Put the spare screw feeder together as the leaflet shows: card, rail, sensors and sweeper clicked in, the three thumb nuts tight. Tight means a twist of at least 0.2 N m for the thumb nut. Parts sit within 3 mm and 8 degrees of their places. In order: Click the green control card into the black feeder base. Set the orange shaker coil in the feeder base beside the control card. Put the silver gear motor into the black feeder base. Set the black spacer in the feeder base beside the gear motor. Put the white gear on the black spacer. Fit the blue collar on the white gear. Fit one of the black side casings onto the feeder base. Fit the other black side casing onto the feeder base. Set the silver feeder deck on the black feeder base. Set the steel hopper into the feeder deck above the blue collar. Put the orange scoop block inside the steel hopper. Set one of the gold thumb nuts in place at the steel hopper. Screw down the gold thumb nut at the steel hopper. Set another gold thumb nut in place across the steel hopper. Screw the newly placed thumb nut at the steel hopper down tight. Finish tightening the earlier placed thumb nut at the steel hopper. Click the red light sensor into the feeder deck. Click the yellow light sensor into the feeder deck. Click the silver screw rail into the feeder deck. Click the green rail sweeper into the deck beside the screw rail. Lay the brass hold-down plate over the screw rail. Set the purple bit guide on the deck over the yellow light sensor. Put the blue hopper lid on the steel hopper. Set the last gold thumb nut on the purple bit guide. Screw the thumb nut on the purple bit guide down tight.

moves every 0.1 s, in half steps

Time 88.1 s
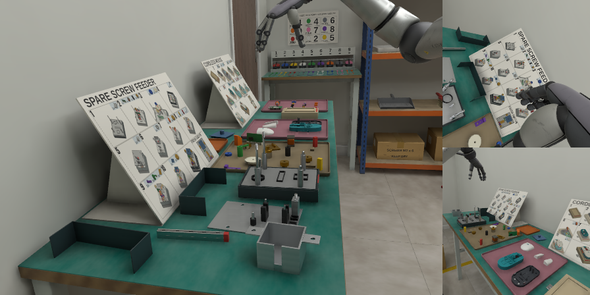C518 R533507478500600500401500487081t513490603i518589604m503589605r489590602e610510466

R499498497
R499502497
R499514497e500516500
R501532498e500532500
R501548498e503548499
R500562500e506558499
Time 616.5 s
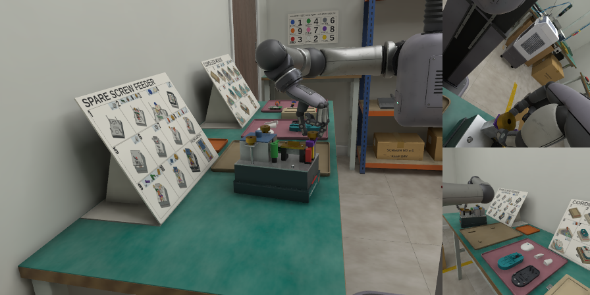C518 R547556455500600500585500447012t513521604i513555606m506537562r492534556e561523528

Rt502519495i502486495m500500497
R500498500502520501500t502519494i503484494r500500497
R503500499502562501500t501515496i502486496m500500497
R502498501502602501500t502517495i502485495r500500498e523490588
R503498502499626502500i502484495m500500497r500500498
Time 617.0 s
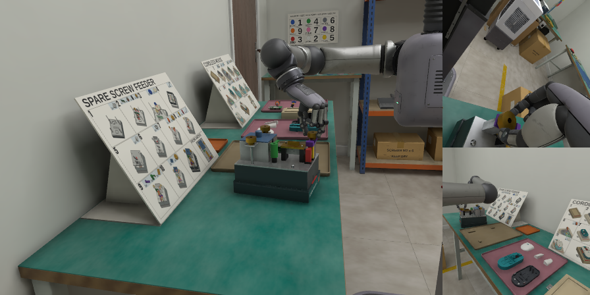C518 R547556456499600501561501421010t511524604i513554605m506537558r492534552e563522535

R502498501497636501500t504516495i502486495r500500498e538464597
R503498499497640501500t505517495i503484495m500500497r500500498e540442582
R503498499496640500500r500500498
R506498499496636500500t504517495m500500498r500500498e535408531
R507498497496632500500m500500498r500501498
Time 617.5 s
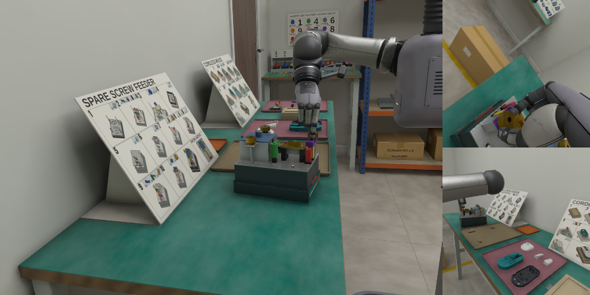C518 R547556456500600502470502405009t512524604i513555605m506537554r492534549e570510550

R507498497497630501500e515416476
R505498496497630501500
R503498495499634502500e492438426
R503498495498638503500t506516495i502483494m500501499r500501499
R503498495500640504500e484454386
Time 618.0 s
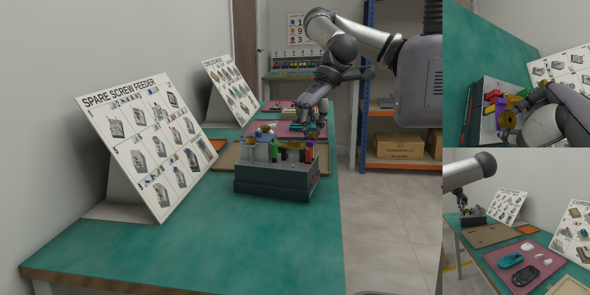C518 R547556456502600501406502466010t511524604i513555605m506537553r492535547e571495540

R502498494500642504500
R502498494501642503500e488480372
R502498494501644503500
R502500494503644502500
R502500494503636502500e512484387
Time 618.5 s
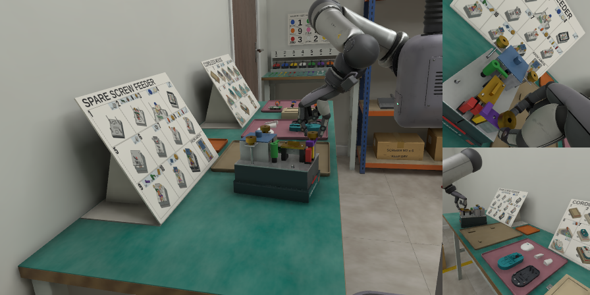C518 R547556456501600499420501560010t511524604i513555605m506538552r492536547e569491517

R502498494503598502500
R499498494502556501500
hold
hold
hold
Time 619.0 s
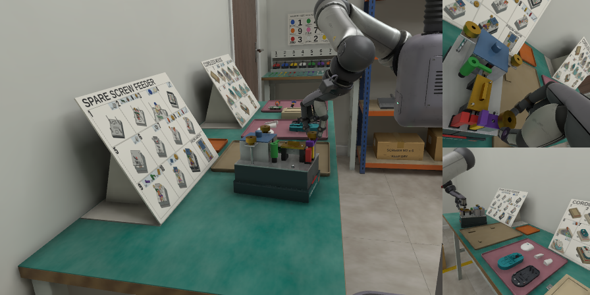C518 R548556456500600500445500583010t511524604i513555605m506538552r492536547e571489507

hold
R498494496t503508498i501491498
R498490496t501500500i500499500
R496488495502494501500t500498500i500501500
R495490497502482501500t500497500i500502500
R497494498502446501500t500497500i500503500
